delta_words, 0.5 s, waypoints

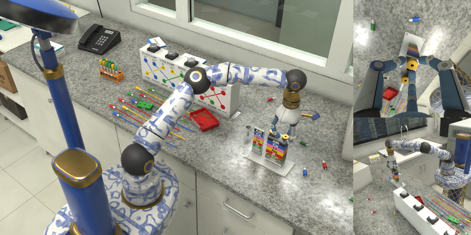R 357 981 1044, 0 100 0, -77 0 -64, 33, tips 0 -25 147, 21 12 147, -21 12 147. Base. Camera 2036, -3 64 77, 100 5 0

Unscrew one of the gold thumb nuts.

R left 1 down 2 open 1t500500500i500499500m499500500 B500500500
